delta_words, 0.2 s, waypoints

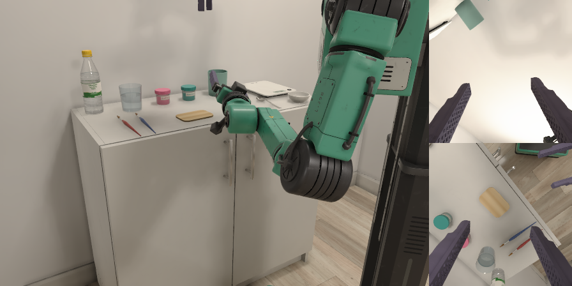R -27 35 1154, 0 100 0, -24 0 -97, 80. L 35 232 1017, -12 -16 98, -85 -49 -18, 80. Camera 742, 0 38 92, 100 0 0

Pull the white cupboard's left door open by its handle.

R right 0 tipaway 0 L right 13 down 35 near 3 tipnear 3 tipright 18
